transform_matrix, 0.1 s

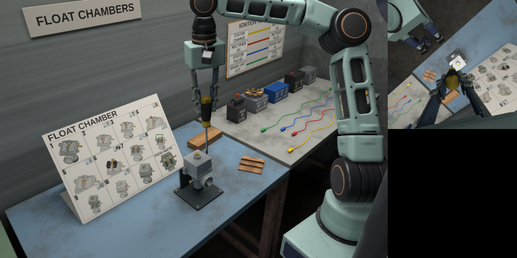R 419 172 338, 0 -1 -100, 28 96 -1, 31. Base. Camera -198 622 719, 71 -47 -52, -56 -82 -3
matrix: -0.959 0.282 0.000 0.419 0.282 0.959 -0.013 0.172 -0.004 -0.013 -1.000 0.338; gripper: 0.031
base: 0.000 0.000 0.000

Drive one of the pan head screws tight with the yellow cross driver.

matrix: -0.958 0.285 -0.002 0.420 0.285 0.958 -0.009 0.172 -0.001 -0.009 -1.000 0.337; gripper: 0.021
